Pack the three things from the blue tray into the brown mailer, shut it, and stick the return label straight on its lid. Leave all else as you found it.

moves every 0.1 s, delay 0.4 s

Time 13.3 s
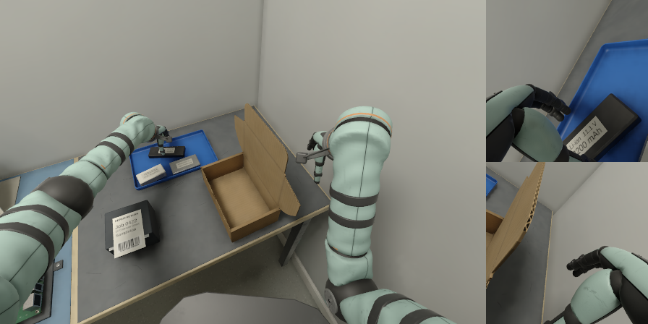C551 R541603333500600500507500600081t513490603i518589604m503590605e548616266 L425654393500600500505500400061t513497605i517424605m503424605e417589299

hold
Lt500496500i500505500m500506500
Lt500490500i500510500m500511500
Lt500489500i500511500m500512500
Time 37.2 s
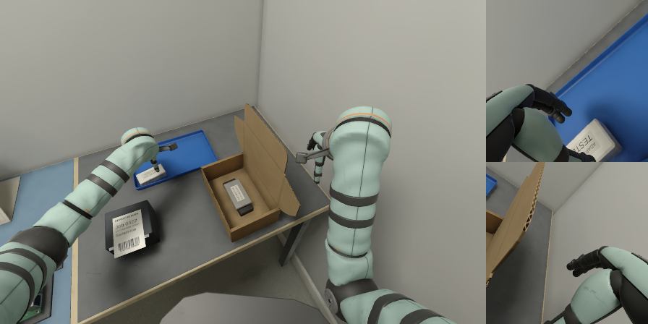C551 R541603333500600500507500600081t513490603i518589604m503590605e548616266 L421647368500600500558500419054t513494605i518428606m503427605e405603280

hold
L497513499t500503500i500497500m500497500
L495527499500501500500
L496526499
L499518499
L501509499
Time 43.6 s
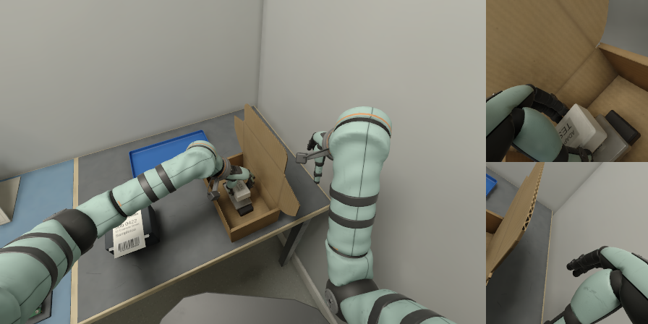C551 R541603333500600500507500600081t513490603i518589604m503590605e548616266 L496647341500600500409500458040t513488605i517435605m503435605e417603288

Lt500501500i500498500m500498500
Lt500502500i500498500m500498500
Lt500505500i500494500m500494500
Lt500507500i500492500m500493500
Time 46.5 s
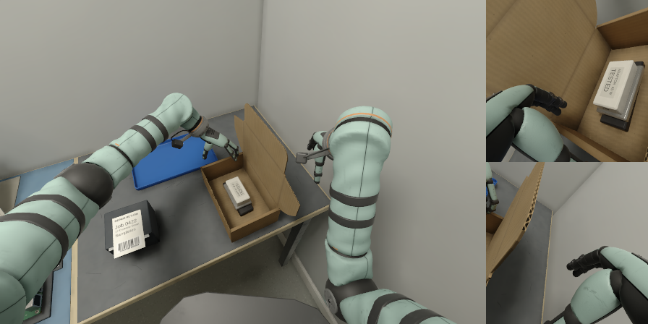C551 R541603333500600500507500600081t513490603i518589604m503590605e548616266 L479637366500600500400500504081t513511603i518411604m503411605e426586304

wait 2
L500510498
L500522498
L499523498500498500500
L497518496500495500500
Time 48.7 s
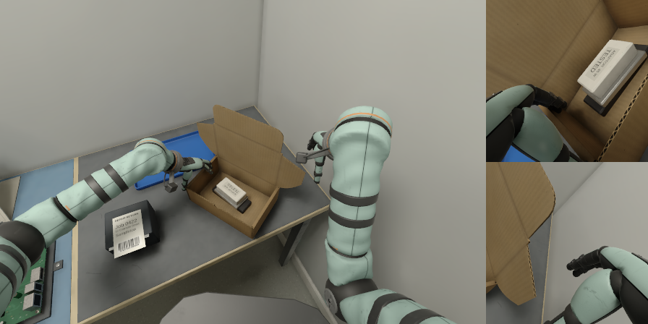C551 R541603333500600500507500600081t513490603i518589604m503590605e548616266 L461647350500600500428500431081t513511603i518411604m505409605e397598279

L491499477500480501500m497503501
L492499477500480501500t503499500m497504501
L494499477500480500500
L495499478500480500500t502498500m498504501
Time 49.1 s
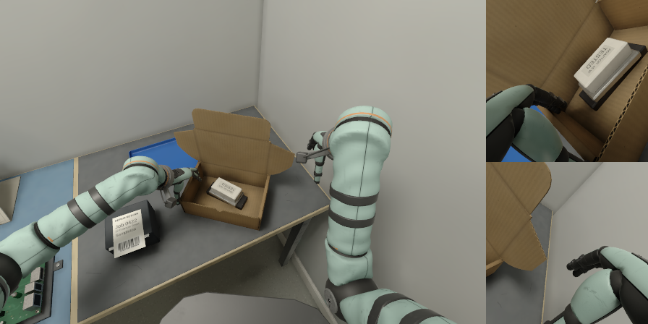C551 R541603333500600500507500600081t513490603i518589604m503590605e548616266 L455647341500600500450500413081t516510603i518411604m503409605e392602267

L497499478500480500500
L498499478500481501500t502497500m498505500
L499499479500481501500
L500499481500483500500t502497500
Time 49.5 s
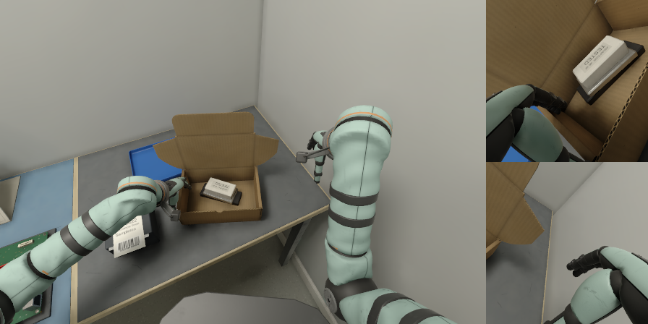C551 R541603333500600500507500600081t513490603i518589604m503590605e548616267 L451647331500600500477500403081t516510603i518411604m503409605e393608256

L500497488500493500500t502499500
L500494496500504501500m498504501
L500490499500508501500t501500500
L500485499500508500500t498502500
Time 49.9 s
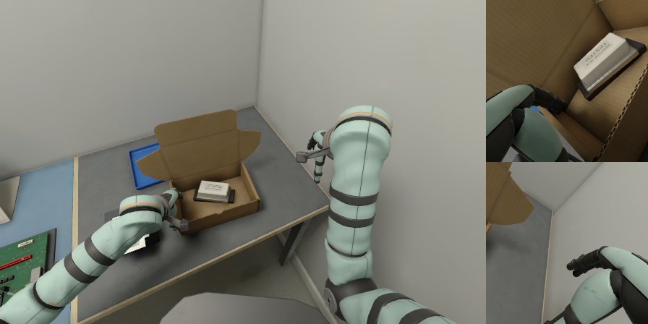C551 R541603333500600500507500600081t513490603i518589604m503590605e548616267 L450647322500600500505500400081t515507603i518411604m503410605e399615246

L500477499500506500500t496503501m501500500
L501472499500504500500t497503500m501498499
L501481499t498502500m502497499
L501493499m501497500
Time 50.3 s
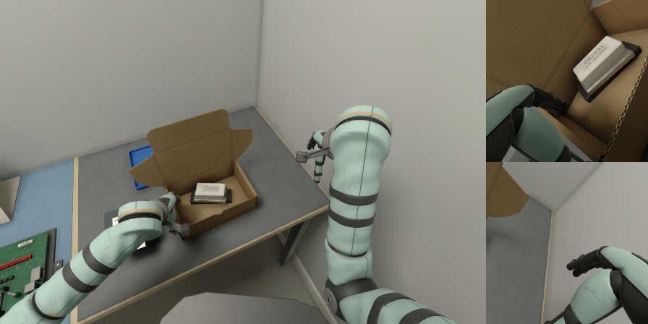C551 R541603333500600500507500600081t513490603i518589604m503590605e548616267 L450645319499600500505500400081t517507603i518411604m502413606e399615244

Lm501498500
hold
hold
hold
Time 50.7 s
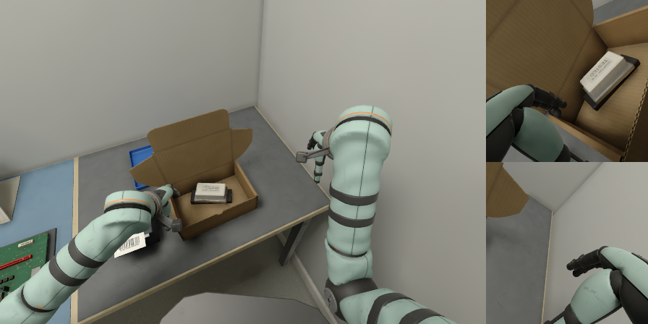C551 R541603333500600500507500600081t513490603i518589604m503590605e548616267 L450636319500600500499500400081t513510603i518411604m503412605e398613247

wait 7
L507494500501502496500e498497503
L525483504503507487500e497495509
L545467506505512476500e497494516
L554454503506515470500e496493519
L547454499505514472500e496493517
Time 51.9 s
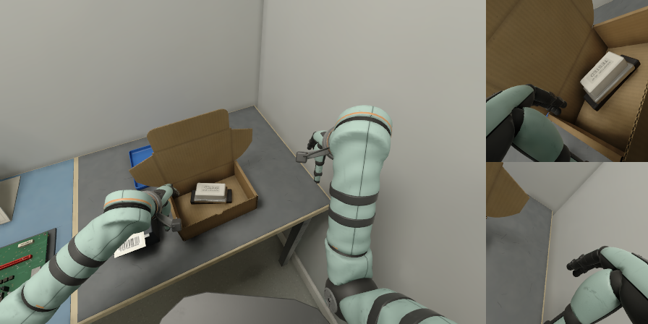C551 R541603333500600500507500600081t513490603i518589604m503590605e548616267 L451636319500600500498500400081t513511603i518411604m503410605e398614247

L529468498503509482500e497495510
L512485498502504492500
L503495498501501497500
hold
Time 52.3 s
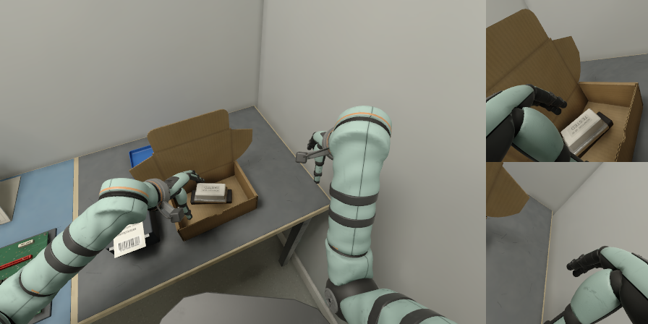C551 R541603333500600500507500600081t513490603i518589604m503590605e548616267 L470621321535594504482511402081t513511603i518411604m503410605e396611253

hold
hold
R501503499e512504503 L501502500e496500503
R501511499e527512508 L501510499e492504507
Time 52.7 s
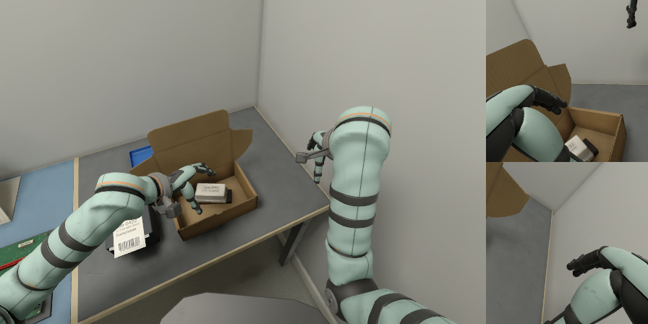C551 R541603333500600500507500600081t513490603i518589604m503590605e548616267 L476615321546589504478516404081t513511603i518411604m503410605e396610256

R501518500e523520509 L501518499e491511508
R501521500e506523506 L501521500e492515508
R500518500e494523504 L500518500e492515508
R500511499e499517505 L500512498e494510507
Re506507505 L500503498e495502505
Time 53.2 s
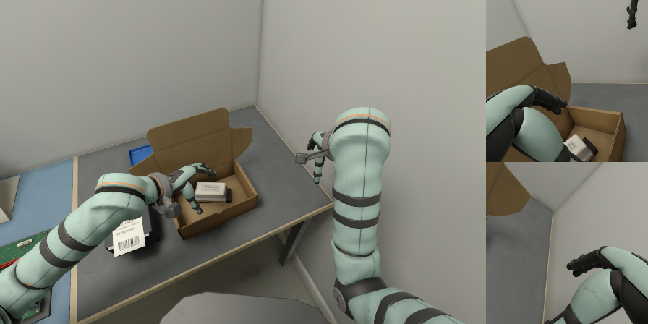C551 R541603333501600500507500600081t513490603i518589604m503590605e555617267 L476616320546589504478516404081t513511603i518411604m503410605e394608256

R501498497
R501498497
hold
L500499499
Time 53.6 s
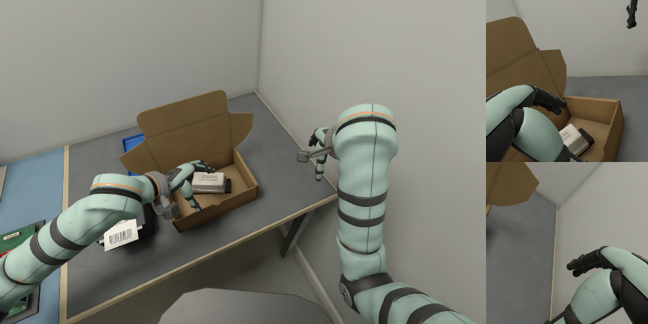C553 R540602329500600500507500600081t513490603i518589604m503590605e555616265 L475614316546589504479515404081t513511603i518411604m503410605e390605254

hold
B499500503
B496499511
B492496523
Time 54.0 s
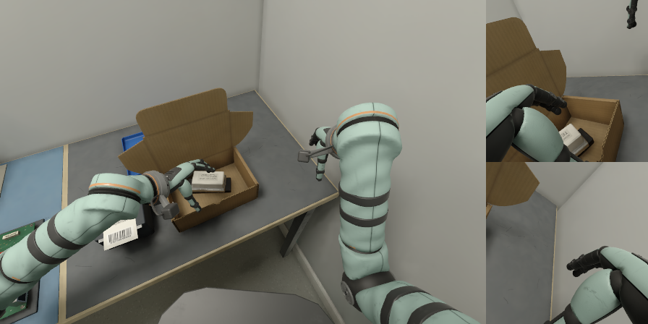C553 R540601329500600500507500600081t513490603i518589604m503590605e556616266 L475614316546589504478516404081t513511603i518411604m503410605e390604255

B488494536
B483492548
B480491558
B478489565
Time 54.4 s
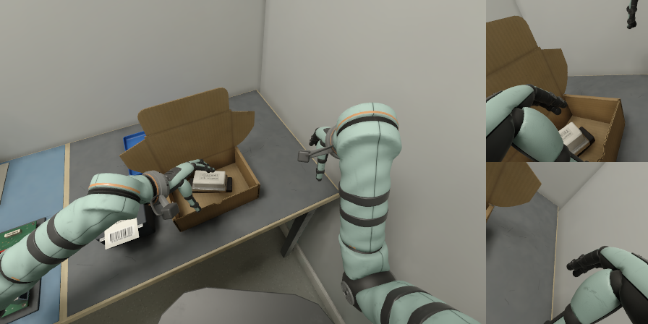C553 R540602328500600500507500600081t513490603i518589604m503590605e556616264 L475614316546589504478515404081t513511603i518411604m503410605e390604254

B476488571
B474487574
B474487574
B475488572
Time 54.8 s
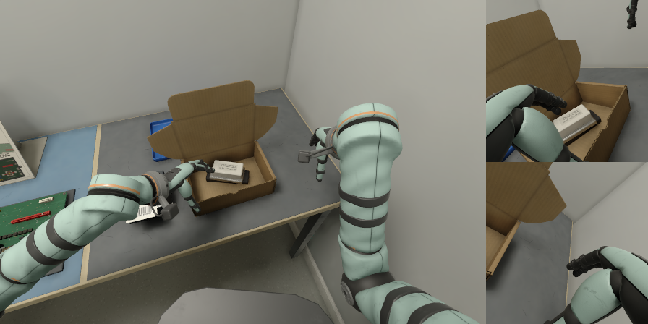C553 R540601328500600500507500600081t513490603i518589604m503590605e556616265 L475614316546589504478516404081t513511603i518411604m503410605e390604255

B477489568
B479490562
B482491553
R501499500 B485493542
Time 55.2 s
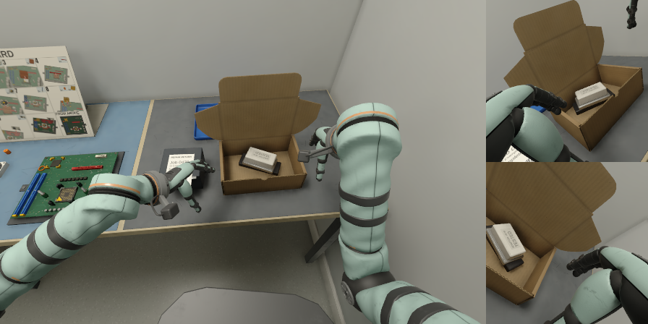C553 R540602328500600500507500600081t513490603i518589604m503590605e557616265 L475614316546589504478516404081t513511603i518411604m503410605e390604255

B489495530
B494497518
hold
hold
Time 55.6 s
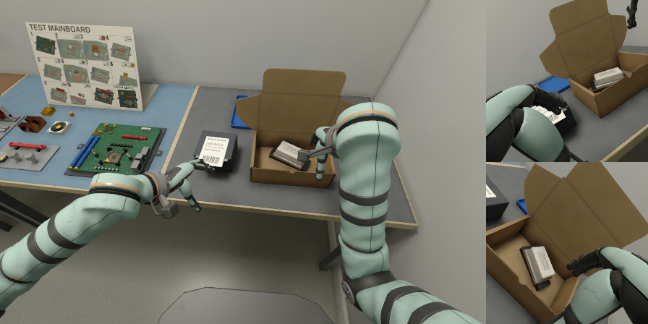C553 R540602329500600500507500600081t513490603i518589604m503590605e557616266 L475614316546589504478516404081t513511603i518411604m503410605e390604256

hold
hold
hold
hold
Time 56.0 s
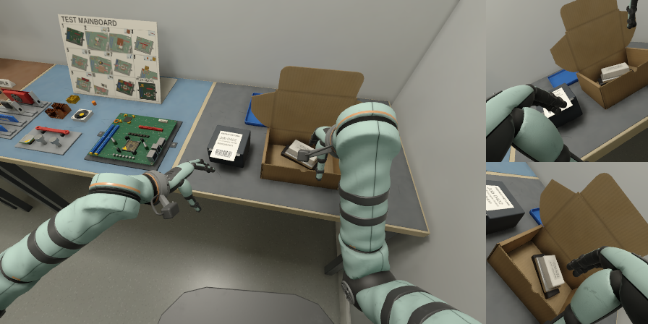C553 R540601329500600500507500600081t513490603i518589604m503590605e556616266 L475614317546589504478516404081t513511603i518411604m503410605e390604256

hold
hold
hold
hold
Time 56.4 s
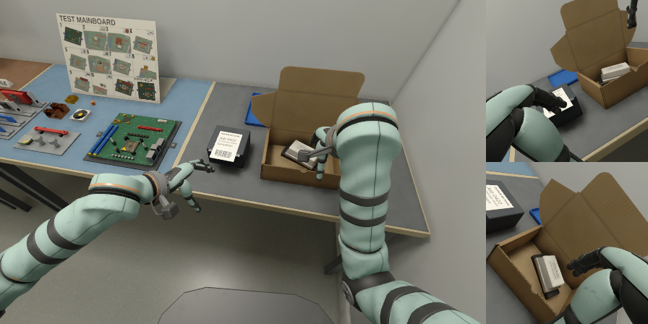C553 R540601328500600500507500600081t513490603i518589604m503590605e556616265 L475614316546589504478516404081t513511603i518411604m503410605e390604255

R496486510502499502500 L507493513501501497500t500493501i500505501m500502500
R491473523503499505500e496482527 L515488529501503494500t500490501i500511501m500508500
R488466532504498506500e509474536 L519486539501504493500i500510501m500512500
R487463535505498506500e527468540 L520484543501504492500t499493500m500511500
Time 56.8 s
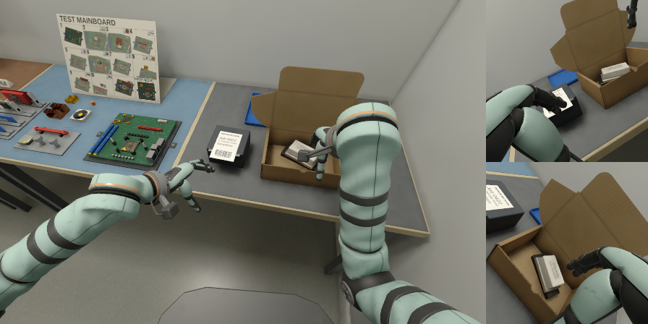C553 R540602329500600500507500600081t513490603i518589604m503590605e556616265 L475614316546589504478516404081t513511603i518411604m503410605e390604255

R487462535506498507500e536462540 L521483544501504492500t499495500i500504500m500505500
R487461534506498507500e533459535 L522483544501504491500t500495500m500501500
R488461534506498507500e518460529 L522482543502504491500t500488500i500508500m500503500
R489462535506498508500e505465524 L521482543502504491500t500499500i500501500m500502500
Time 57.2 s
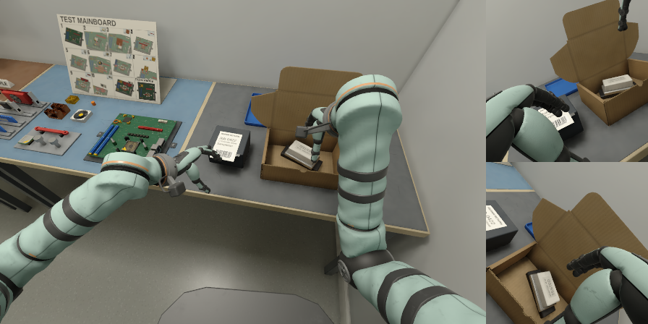C553 R536592338495600503505497600081t513490603i518589604m503590605e556609276 L480610327552585503476518405071t513502604i517420605m504417605e394603265

R492468540506497508500 L521483543502504491500
R496475546506497508500 L521484544502503492500
R502484549506498507500 L521483545502503492500
R508492551507498507500 L522483544501503491500
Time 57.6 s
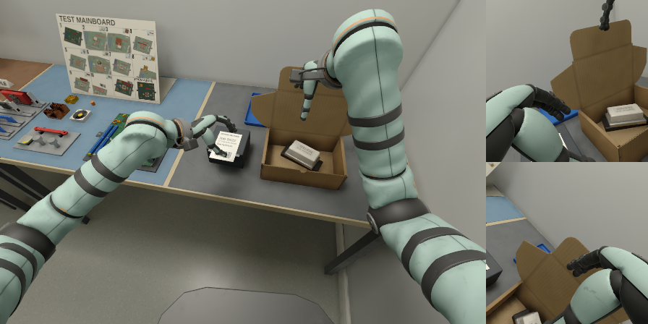C553 R530576354485598510503490599081t513490603i518589604m503590605e567592291 L489603347563578500472522407058t513495604i517425605m504423605e402599279

R511497551507498507500 L522483544502503491500
R512499550506499507500 L520484543502503492500
R510499543506499506500 L517486536501503493500
R508499532505499504500 L513489526501502495500
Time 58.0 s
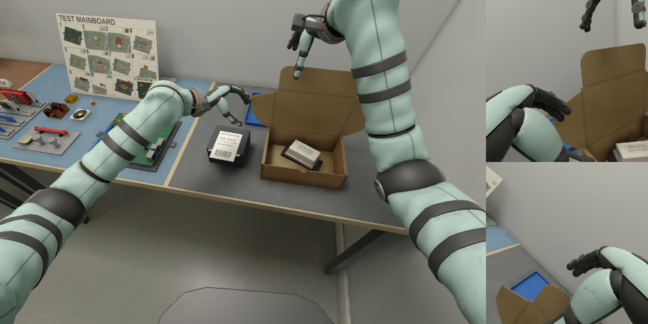C553 R527565374474595515500484599081t513490603i518589604m503590605e567578298 L499596366572569497469528409059t512496604i518425605m504425605e414593293

R505499516503500502500 L508493513501501497500
R502498504
L500498498501499500500
hold
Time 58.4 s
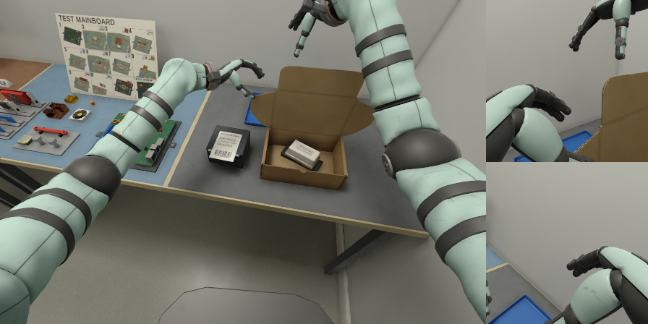C553 R530565396464591521499477597081t513490603i518589604m503590605e566567302 L507589385580560493468532411059t512496604i518425605m504425605e431584303

hold
hold
hold
hold
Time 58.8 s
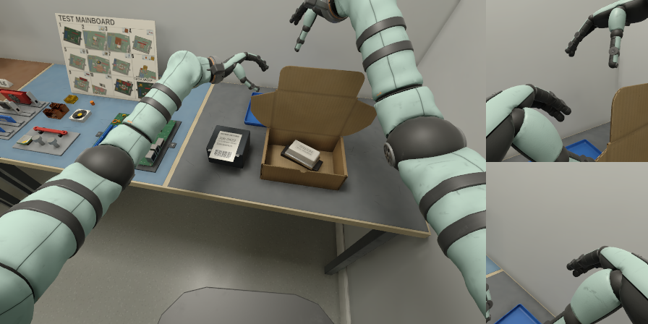C553 R532565401463590523499475597081t513490603i518589604m503590605e565563303 L509588389581558493468534412059t512496604i518425605m504425605e437581305

R500498497 L500498497
hold
hold
R500498498
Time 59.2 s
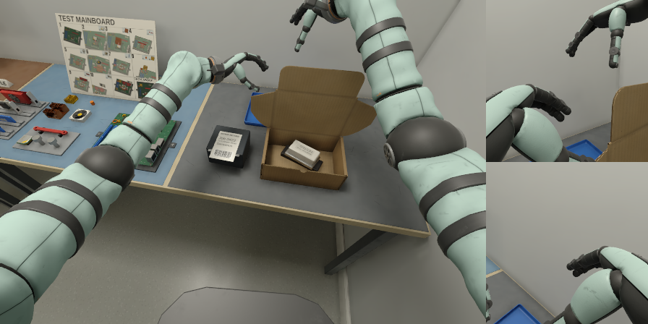C553 R532565401463590523500475597081t513490603i518589604m503590605e565564303 L509588389581558493468534412059t512496604i518425605m504425605e437582305

hold
hold
Re492501500
Re487503500
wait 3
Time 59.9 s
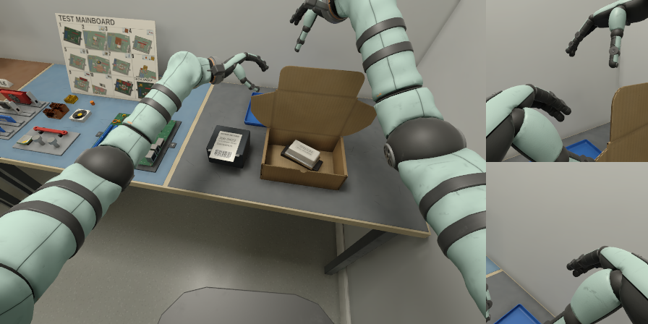C553 R532565400463590523500475597081t513490603i518589604m503590605e565564303 L509588389581558493468534412059t512496604i518425605m504425605e436582305

hold
R500509496 L519506496
R499519495501500500500 L537514495
R499520493 L539515499
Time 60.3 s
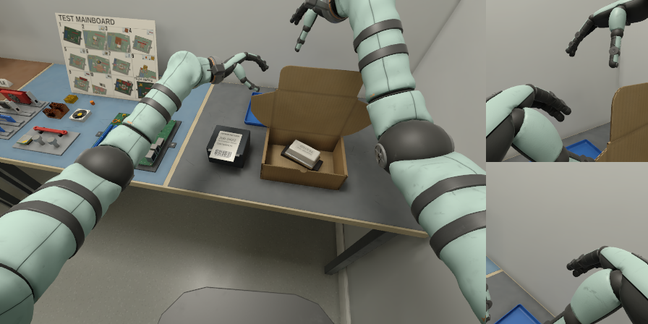C553 R532565400463590524500475597081t513490603i518589604m503590605e562565303 L509588388581558493468534412059t512496604i518425605m504425605e436582305

R499515489 L531511502
R497508479503499501500 L518506501
R495504471506498502500 L506502499
R494506468508497502500e515534481
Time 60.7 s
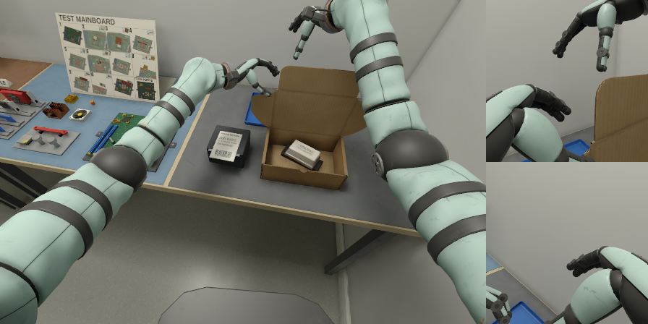C553 R531570399463590524500474596081t513490603i518589604m503590605e563569302 L520592388581558493468534412059t512496604i518425605m504425605e443582305

R493511470509496501500e516532479 L497499498
R496517476509496501500t501495499 L496502500
R499521481509497502500t501491498 L495504501t497494501
R501523485508497502500t500489497 L494505501t495493501
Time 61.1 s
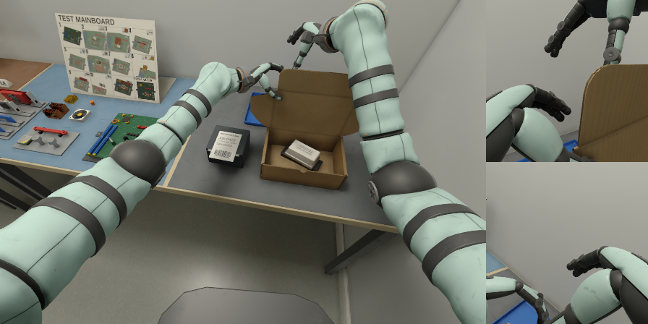C553 R530574390461587529499467595081t512492604i518589604m503590605e565582297 L526596389581558493468534412063t514500604i518425605m504425605e452579306

R503523490508497502500t498488496 L493506501t494492501
R506521494508497501500t496488496 L494504501t494491500
R507519497507497501500t495488495 L497501500t494492500
R507515499506498501500t494490496 L498499499500500500500t494493500
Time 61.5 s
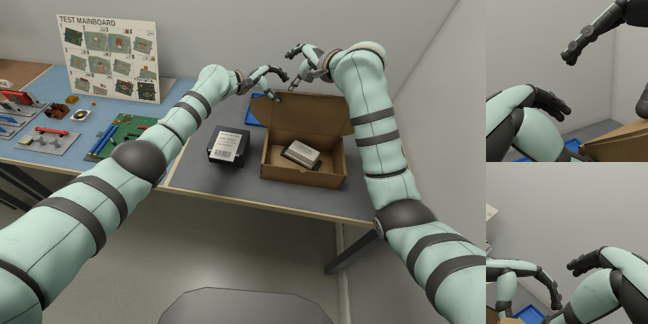C553 R529581381457581539495454589081t516496605i518589604m503590605e570596288 L525597390581558493468534412064t517501604i518425605m504425605e452579306

R507510500505499500500
R510499498504501499500t494497498 L498497498502498502500
R516488494503502498500t495500499 L496496497505497504500
R523476493503504496500t495502500 L490495495507495505500t500499500
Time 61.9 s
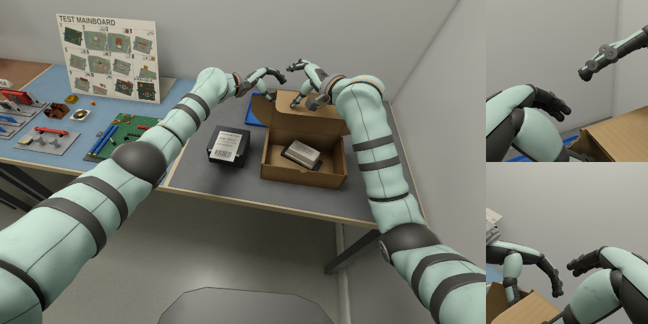C553 R531590379454576546493445583081t515487602i518589604m503590605e574604279 L524599390581558493468534411059t513496605i518425605m504425605e452579306

R531468495504506494500t498507503i500498501m500497500 L482495494509494507500t501501500
R537469498504506494500t501511504i500496501m500498500 L473495493510493508500t503503500
R542473502504506494500t502518506i500492503m500495501 L465496494510493508500t503504500
R546482502505507494500t502526505i499485503m500491501 L463500497511493508500
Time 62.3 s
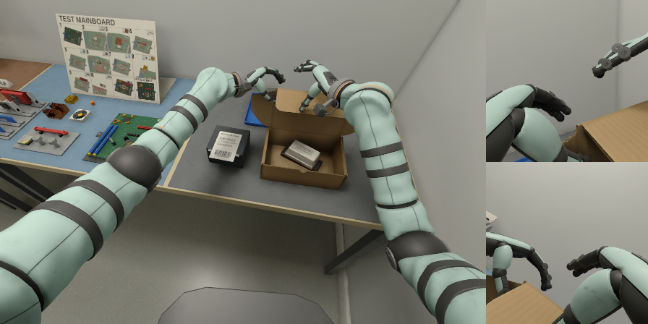C553 R537588378456574551494441581081t512482600i518589604m503590605e577606276 L522599390579562499470537412056t509493605i518425605m504425605e449581305

R548491500505507494500t502526503i499485502m500490500 L464502502511493509500
R549500498504507494500t501495499i500503499m500500499e518500488 L472504509511493509500
R548509497504507494500t500489497i501505498m500499499e515503485 L481506515511492509500
R547517499504507494500e514505483 L491508516511492509500
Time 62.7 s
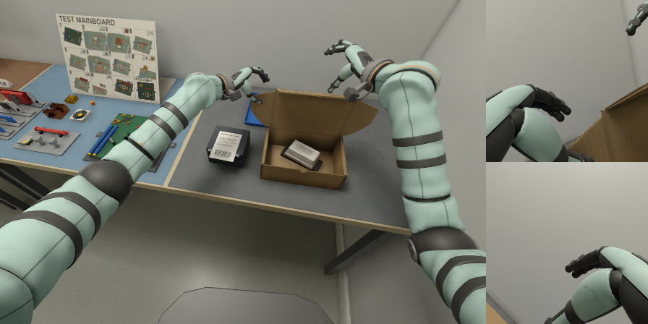C553 R555576378468574559496437577076t512496605i518583606m503586606e585601277 L509598389570570517474546415058t512495605i518425605m504425605e434588302

R545521500504506494500i500500499m500495500 L500508514511492509500
R541526500504506494500t500501499i500498499 L504507510511492509500
R537530501504507494500t500503500i500499500m500498500 L505507505511492509500
R529535503504506495500t500514501i500492501m500496500 L505506501510492508500
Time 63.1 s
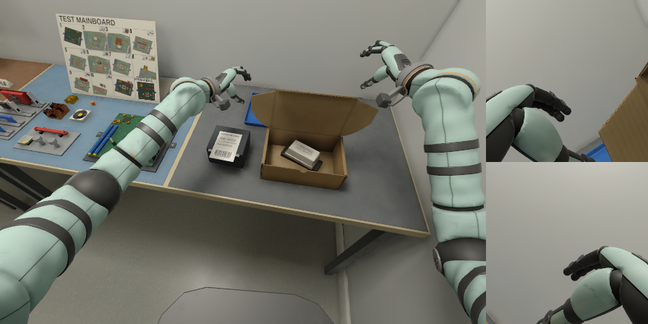C553 R577578378481573566497432573066t513502606i518579606m503581605e594601272 L498601395557574537477557421059t512496605i517425605m504425605e428591299

R519538504503504496500t500502500i500498500m500499500 L506506498510492508500
R506537504502503498500t500510500i500492500m500496500 L508504495511493509500
R495532504t500496499i500502499m500501500 L509502494510493508500
R493518502m500501500 L506500496506495505500
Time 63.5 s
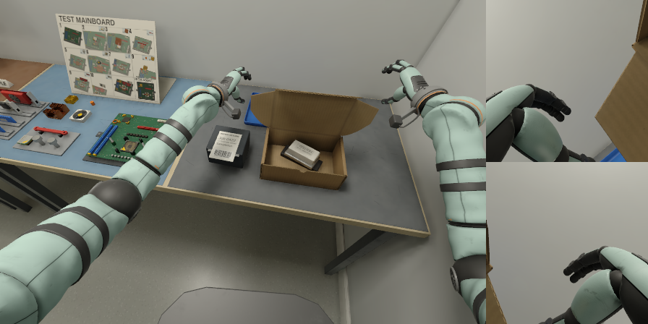C553 R594591379494570572498428570064t513501605i518578605m504577605e599603264 L499605399541573554477566428059t512496605i517425605m504425605e437596296

hold
R498499499
hold
hold
